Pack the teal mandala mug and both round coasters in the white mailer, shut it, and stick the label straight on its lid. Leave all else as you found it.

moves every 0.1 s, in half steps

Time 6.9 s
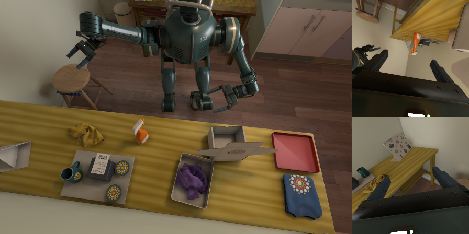C564 R350693428429527435433504574110e410625416 L544704368408533478522496403110e616734435

hold
R500496500 L500496500
R500482500e500482500 L500484500e500482500
R500466500e498466501 L500468500e500466503
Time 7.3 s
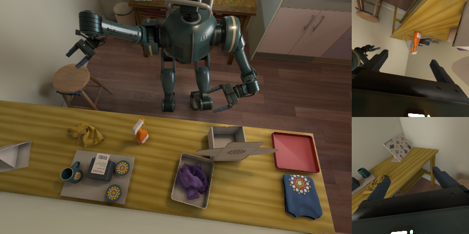C564 R350690428429527435433504574110e411624416 L544702368408533478522496403110e616733434

R500456500e500456500 L500454500e500456500
R500450500e506454498 L500448500e502454493
R500450500e506456498 L500450500e502456493
R500456500e502458499 L500458500e500460497
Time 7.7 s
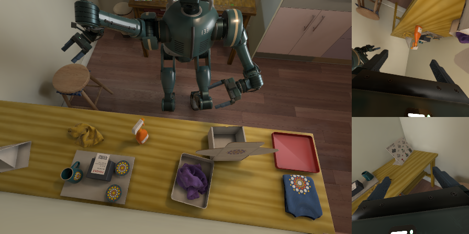C564 R350679428429527435433504574110e412614415 L544691368408533478522496403110e617723433

R500462500e498462501 L500462500e498460501
R500462500e498460501 L500462500e500460503
R500464500e496462501 L500464500e500460503
R500474500e491466504 L500474500e497464510
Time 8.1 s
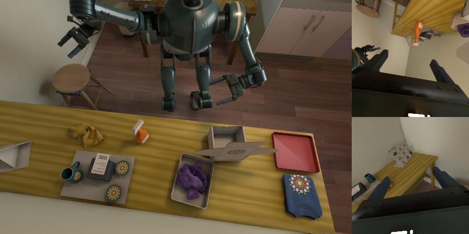C564 R350671428429527435433504574110e411605415 L544682368408533478522496403110e616714434

L500488500
R500498500
hold
hold
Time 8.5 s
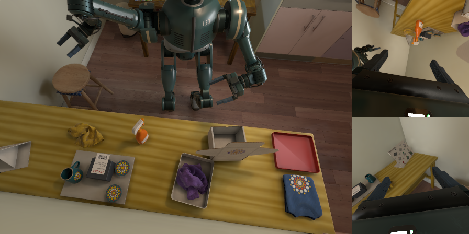C564 R350671428429527435433504574110e410603416 L544682368408533478522496403110e616711435

hold
B501500501
B509498506
B523494515
B538490524
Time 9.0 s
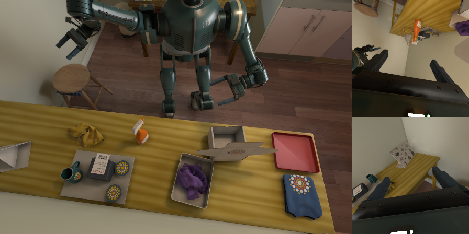C564 R350670421430527433432504573110e411602409 L545681365409533476524496403110e616711432

B547488530
B549488532
B545489530
B535491523
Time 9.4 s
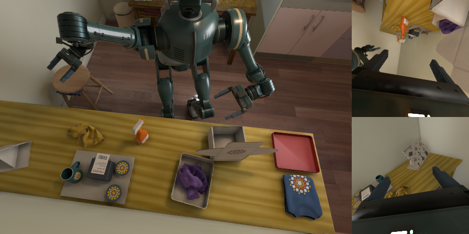C564 R352671383437527427425503566110e413602378 L551682346411533467533496406110e615711421

B520495513
hold
hold
hold
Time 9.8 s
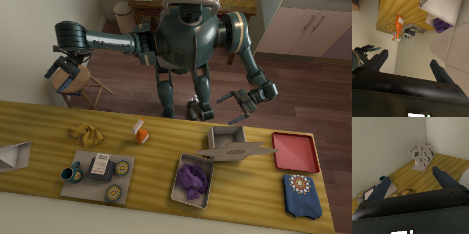C564 R353671375438527426424504565110e414602370 L553682342412533465535496407110e615711418

hold
hold
hold
R501498492506494505500 L511502504491500494500
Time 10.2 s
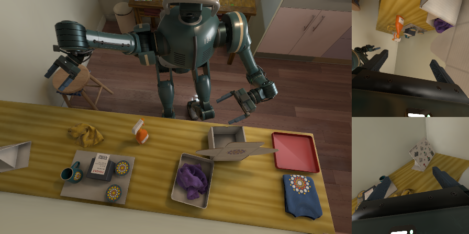C564 R353671375439527426423503564110e414602371 L553682342412533465535495407110e615711418

R504496482513488510500 L523504508482498489500
R507492475519482516500 L532506509476498485500
R506490471522478519500 L537506510473498480500
R507492470520476520500 L541506512472498479500
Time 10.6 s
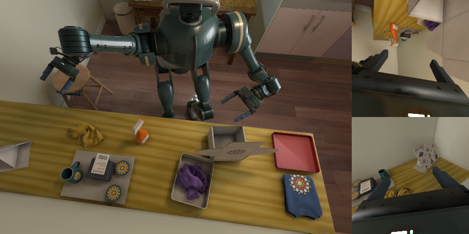C564 R354669369446531422416484552110e417604366 L561683344417537457535473410110e618711424

R507492470520476520500 L540506513472500479500
R506490471520478520500 L540506513471500477500
R506492471520478520500 L541506512472500476500
R506492471518476521500 L541508512475500476500
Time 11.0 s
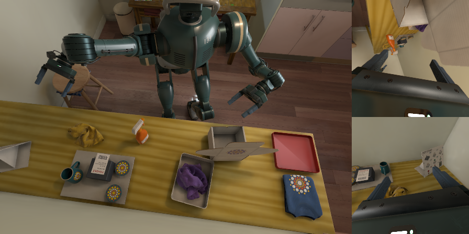C564 R355667362455536418412464532110e421606361 L570684347424541449527449419110e621709432

R506492471517476522500 L540508513475500476500
R506490471517476522500 L540506513475500473500
R509492471515476521500 L541506512477500472500
R507492470515476521500 L542508513477502472500e497500530
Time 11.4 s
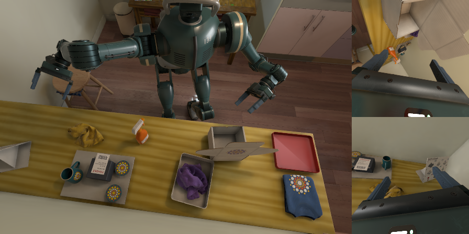C564 R357665356465540415416447510110e424608357 L579686350433545441515430430110e622708441

R506492471515476521500 L542508513479502471500
R506490471517474522500 L542508513480502473500
R507492470515474524500 L542506513481502472500
R507492470514474522500 L542506513480504470500
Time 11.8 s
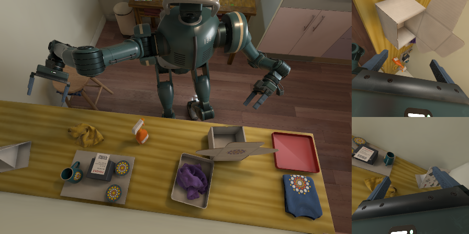C564 R358664349474545415427433487110e428611353 L589687353442549435496418443110e621708447

R508492467515474521500e514496495 L544508515482504469500
R507492465515474521500e517484502 L544508515485504469500
R507492465515476521500e515496496 L544506515485504469500
R507492465515474521500 L545508514483504468500
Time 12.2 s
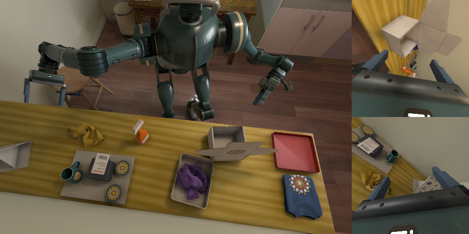C564 R360662341483552416443426465110e431610352 L599689357452552430474415454110e620707453

R508492464515474521500 L545508514485504466500
R508492464514474519500 L544508515488506467500
R509490461514474519500 L544506515491506467500
R507492460514474519500 L546508515491506467500
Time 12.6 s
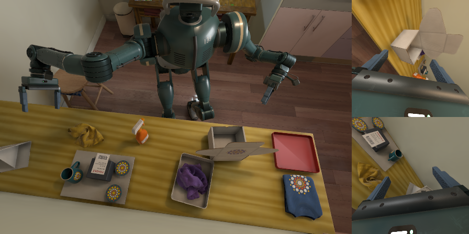C564 R362660332491560421464424446110e434614349 L609690360463556426451421464110e619707458

R509492458514474519500 L546508515489506466500
R508492457517474520500 L545508517492508466500
R508490457519472518500 L545506517494508465500
R508492454518472517500 L546506515494508465500
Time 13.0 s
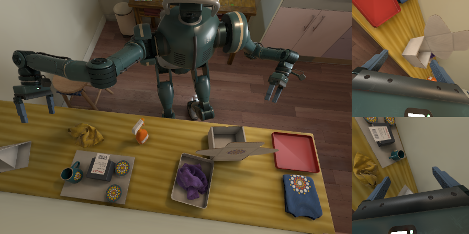C564 R364658323498570428488429431110e437617346 L619692364474560424430435472110e618705462

R510492453518474517500 L548508517497508465500
R509492451519474516500 L548508517498508467500
R509492451519474516500 L548508517498510467500
R507492452519474516500 L546508518499510466500
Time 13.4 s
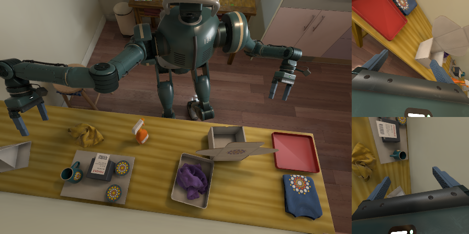C564 R366656312503580440511440421110e439621344 L629694368485564425413455479110e618704466

R509490451518472514500 L546508518501510464500
R507490452518472514500 L549508519502510466500
R507490452518472514500 L549506519502512466500
R508492454517472512500 L549508519505512466500
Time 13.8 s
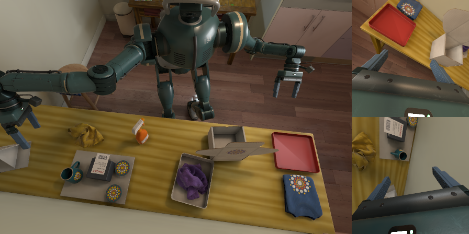C564 R368654301505588453535455418110e436623344 L640695372496568427403480487110e618702469

R507492455517472512500 L548508517506512468500
R506492461516474511500 L540506517506510471500
R506492468510480507500 L532504513505508476500
R501494482504490505500 L518502507503506488500
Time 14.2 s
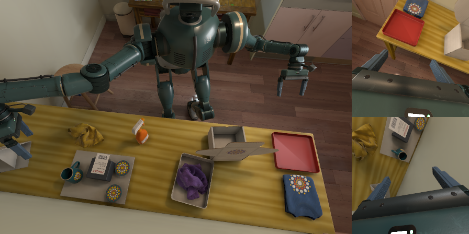C564 R369653293506593464552466421110e429624346 L648697375504571429400500494110e619699471

R500498493
hold
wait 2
R498498501
R494496499500500503500
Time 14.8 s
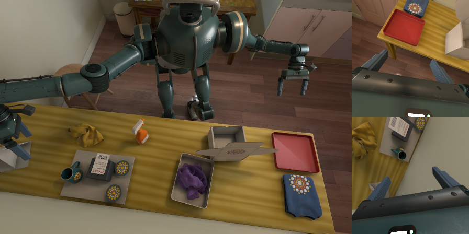C564 R369653293506593464552466422110e429624346 L648697375504571430400500495110e619699471

R490492500496500505500
R484490499495500506500e497506500
R482486499494500509500e493512498
R479484498496498511500e490516500
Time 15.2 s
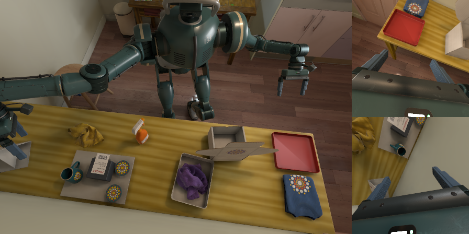C564 R366650293501592461554466423110e428625346 L648697375504571429400500495110e619699471

R479478495495498514500e490514500
R480476493492496516500e493514498
R481474492492494519500e495518496
R482470489493494520500e493520498
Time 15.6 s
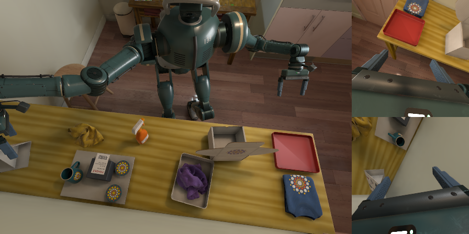C564 R362646291493590457559469426110e426629346 L648697375504571429400500495110e619699471

R488468484494490522500e489522498
R495470479495486524500e489524498
R501472474496484525500e489526498
R510474470497482527500e492526496
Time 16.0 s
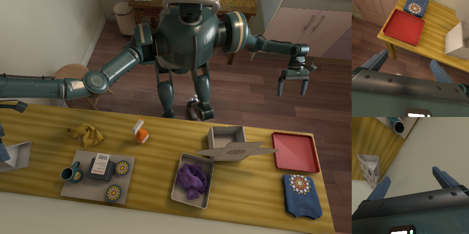C564 R360638287480585452572479434110e424634346 L648697375504571429400500495110e619699471

R518482467502478526500e494528499
R526490461503474525500e488528501
R535502457505470524500e488532501
R542514456509468523500e491532502
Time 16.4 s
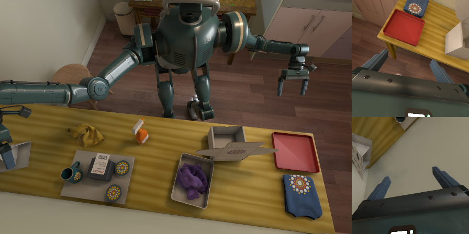C564 R365636278473582450586496449110e422640345 L648697375504571429400500495110e619699471

R551526457514468522500e491532502
R555542459516466518500e486534505
R559556461519464516500e487528502
R558570467522466513500e490528503
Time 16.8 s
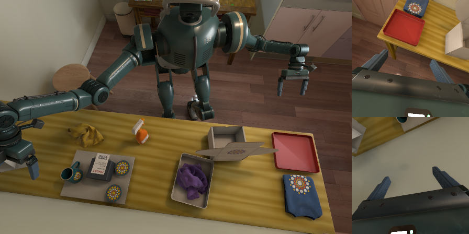C564 R377645269473585454595515473110e419647346 L648697375504571429400500495110e619699471

R559582476526466511500e489530506 Le500498500
R554590485528466507500e488526507
R551596495528470504500e488526507
R547600503528472501500e490528507
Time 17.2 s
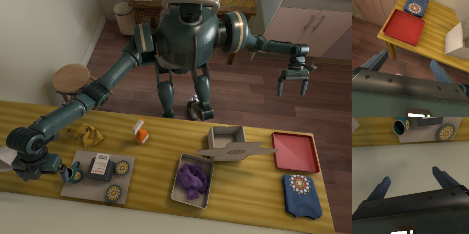C564 R389665266477591466597524501110e417653347 L648697375504571429400500495110e619699471

R541602512530474500500e490524507
R535598521529478499500e489524508
R532592526528482497500e490522510
R526586528526484495500e493518508
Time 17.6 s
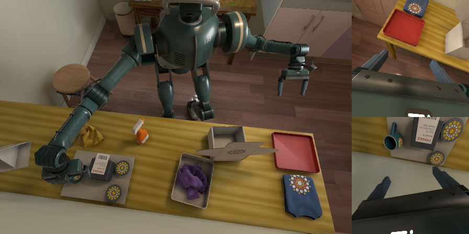C564 R398687270482597484595521523110e415659349 L648697375504571429400500495110e619699471

R518578531524486495500e490514507
R515568531522488496500e493514508
R513556528519490496500e498514507
R509546526516494495500e498510504
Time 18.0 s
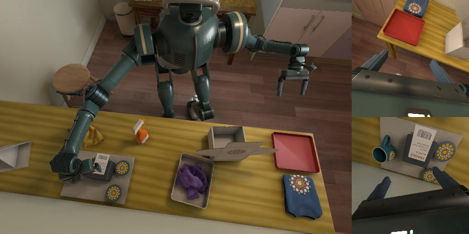C564 R401703277486599499593513535110e413662351 L648697375504571430400500495110e619699471

R505534521512496496500e496506505
R504524515509498498500e498502501
R503512508504498499500
hold
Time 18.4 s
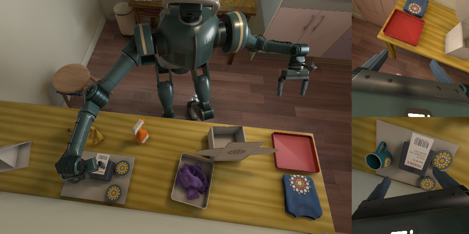C564 R402709280488599506592509538110e413663352 L648697375504571429400500495110e619699471

hold
R503500500500498500500
R508504504501490502500
R514506505502480503500
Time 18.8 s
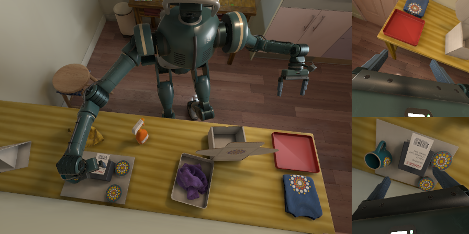C564 R403709280487599506591509541110e412664352 L648697375504571429400500495110e619699471

R522510506504472502500
R526510508505466504500
R527512510505464504500
R527512510505464504497
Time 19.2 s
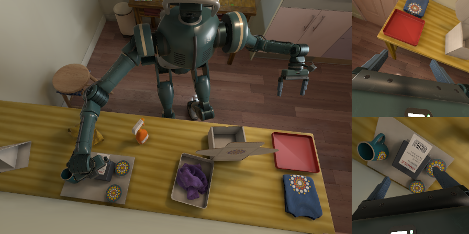C564 R408711282483598505578510562110e411666354 L648697375504571429400500495110e619699471

R526512508505464504500
R526512508504464505500
R528512507504464505500
R529512509505464504500
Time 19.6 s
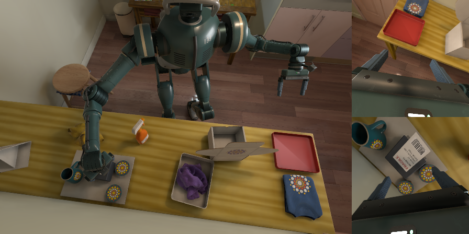C564 R414714284478598503557510582107e410668355 L648697375504571429400500495110e619699471

R529512509505464504500
R526510508506464505497
R526512508506464505500
R529512509504464505497
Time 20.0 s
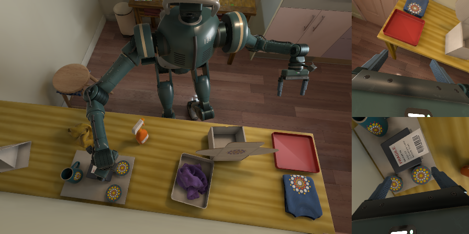C564 R421717286474597501531507595104e409669356 L648697375504571429400500495110e619699471

R527512510504464505500
R526510508506464505500
R528512507506466505500
R529512506505466506500
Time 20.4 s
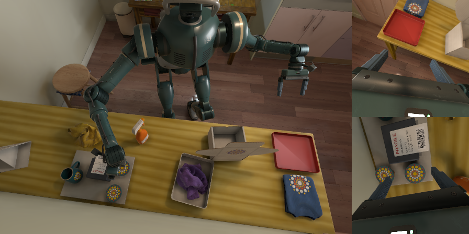C564 R427719288471596497504504600103e409670357 L648697375504571429400500495110e619699471

R528512507505464506497
R528512507505464506500
R525510507504470505500
R519508506502476503500
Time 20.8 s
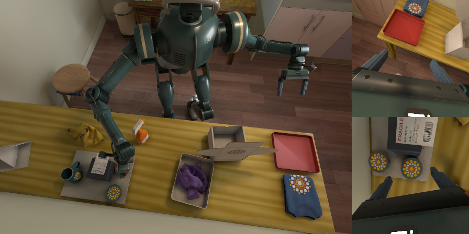C564 R433722289468594492478501598100e409671357 L648697375504571429400500495110e619699471

R510504503502486503500
hold
hold
hold
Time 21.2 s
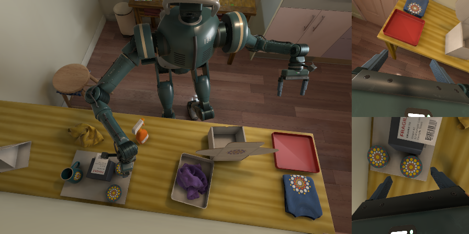C564 R434722290467594491472499596100e410672357 L648697375504571429400500495110e619699471

R498506501499492498500
R497512502499482498500
R495518504500474500500
R495524504500470500500e480496517
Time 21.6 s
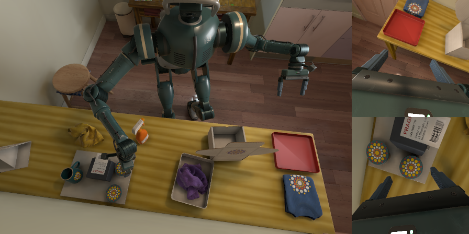C564 R433725290469594486457500591100e407672359 L648697375504571429400500495110e619699471

R492532503500470500500e480496517
R490538500502474499500
R489542496502482499500
R487544492
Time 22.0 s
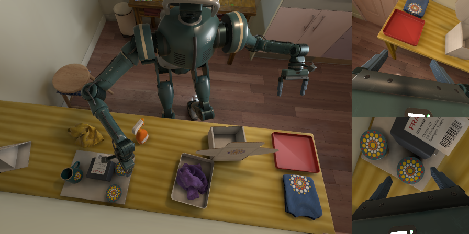C564 R431734290472594481443500582100e404672362 L648697375504571429400500495110e619699471

R490538493
R494530495
R495514496
hold
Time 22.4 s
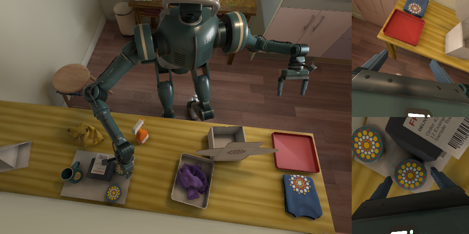C564 R430739289472594481443500582100e405674362 L648697375504571429400500495110e619699471

hold
R500500500
R500500500500500500460
R500498500500498500460
R500496500500498500460
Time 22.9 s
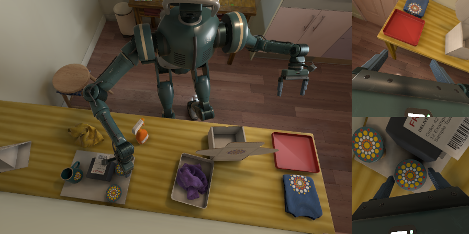C564 R429739289473594481442500582083e405674362 L648697375504571429400500495110e619699471

R500496500500500500460
R500498500500500500460
R502500499497500500490
R502500499498500501490
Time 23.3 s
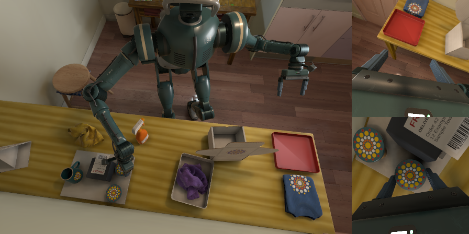C564 R430739289473594480442501582077e405674362 L648697375504571429400500495110e619699471

R500500500500500500490
hold
hold
hold
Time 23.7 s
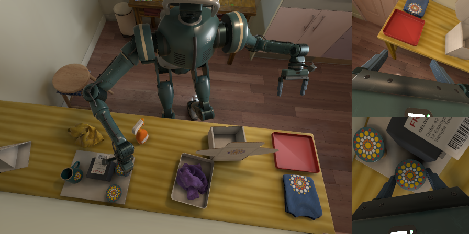C564 R430739289473594480442500582077e405674362 L648697375504571429400500495110e619699471

R498478501
R501454502
R512436503500498500500
R526430508500496503500
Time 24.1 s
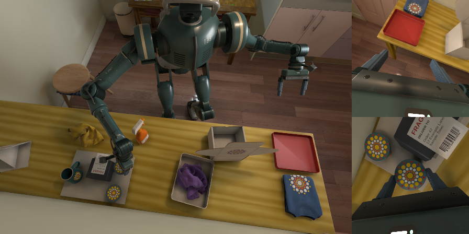C564 R431728289473594480441500581077e404671362 L648697375504571429400500495110e619699471

R554438515498488504500
R579456523498480504500
R597468527496478505500
R603474528495478506500
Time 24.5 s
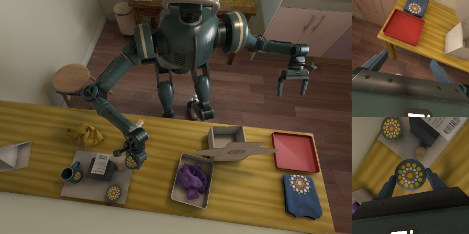C564 R450719294472592473430500572077e407670359 L648697375504571429400500495110e619699471

R603476528494476505500
R603476531495476504500
R603476531495476504500e550498463
R603476528495476504500e557500463
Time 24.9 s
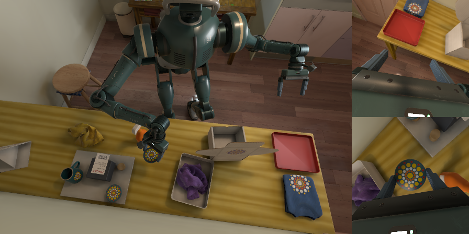C564 R473713301475590464418500558077e416672352 L648697375504571430400500495110e619699471

R603476528495476504500e563502464
R606476529495476504500e569492462
R606478529494476502500e569464459
R607480527496474501500e571456462
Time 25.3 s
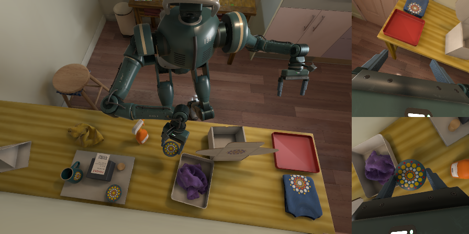C564 R496708307480588456409500541077e431668343 L648697375504571430400500495110e619699471

R608484525498472501500e575456467
R610488521500472500500e578470474
R610492518502470499500e580488483
R612498517503468498500e577496490
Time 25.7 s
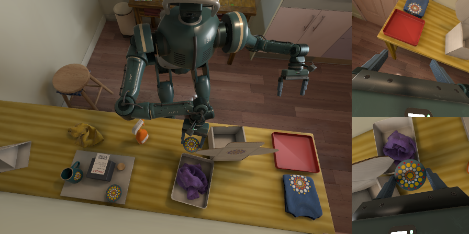C564 R518706311489588454403499523077e448662337 L648697375504571430400500495110e619699471

R612504514506466498500
R613506511509464498500
R613510508510464500500
R613512508510464500500
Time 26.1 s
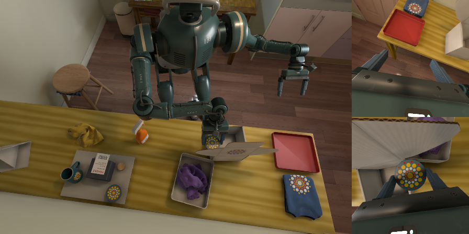C564 R546708314502591459400499493077e467662337 L648697375504571430400500495110e619699471

R612514509510464500500
R608512507510464500500
R592510506510468500500
R574508505507476500500
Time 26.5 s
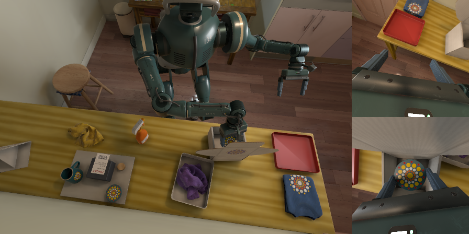C564 R566710315510594467404499471077e485662341 L648697375504571430400500495110e619699471

R541506502503486500500
hold
hold
hold
